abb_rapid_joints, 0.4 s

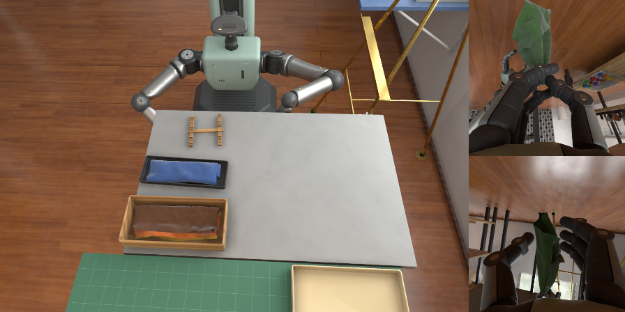R joints 83 45 -119 101 -5 13 -36, 548 -26 199, 19 82 -53, -98 10 -20, 40, tips 0 -30 145, 23 28 146, 0 28 147, -23 28 147. L joints 111 56 -94 114 -67 12 -4, 558 169 422, 31 -40 -87, 91 40 14, 0, tips 0 6 144, 23 8 143, 0 -8 149, -23 7 143. Torso joints 54. Base. Camera 1513 134 1870, -54 -6 -84, -5 100 -4
T_ROB_R: MoveAbsJ [83.3,45.4,-118.6,101.0,-4.8,13.2,-35.8], vmax, fine, tool0;
T_ROB_R: g_MoveTo 40.4;
T_ROB_R: Set_thumb [0.0,-29.8,144.5];
T_ROB_R: Set_index [23.0,28.1,146.3];
T_ROB_R: Set_middle [0.0,28.2,146.6];
T_ROB_R: Set_ring [-23.0,28.0,146.6];
T_ROB_L: MoveAbsJ [110.9,55.7,-94.2,113.8,-66.8,11.5,-4.3], vmax, fine, tool0;
T_ROB_L: g_MoveTo 0.0;
T_ROB_L: Set_thumb [0.0,5.6,144.1];
T_ROB_L: Set_index [23.0,7.6,142.8];
T_ROB_L: Set_middle [0.0,-8.5,149.2];
T_ROB_L: Set_ring [-23.0,6.8,143.0];
Set_torso [54.4];
Set_base [0.0,0.0,0.0];

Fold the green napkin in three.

T_ROB_R: MoveAbsJ [83.1,49.0,-117.3,104.4,-3.4,15.0,-34.8], vmax, fine, tool0;
T_ROB_R: g_MoveTo 40.9;
T_ROB_R: Set_thumb [0.0,-30.4,144.5];
T_ROB_R: Set_index [23.0,27.9,146.4];
T_ROB_R: Set_middle [0.0,28.5,146.7];
T_ROB_R: Set_ring [-23.0,27.9,146.7];
T_ROB_L: MoveAbsJ [114.0,55.4,-92.2,116.0,-68.2,14.2,14.2], vmax, fine, tool0;
T_ROB_L: Set_thumb [0.0,-8.3,137.1];
T_ROB_L: Set_index [23.0,7.9,142.6];
T_ROB_L: Set_middle [0.0,7.7,142.5];
T_ROB_L: Set_ring [-23.0,7.1,142.8];
Set_base [0.1,0.2,0.0];
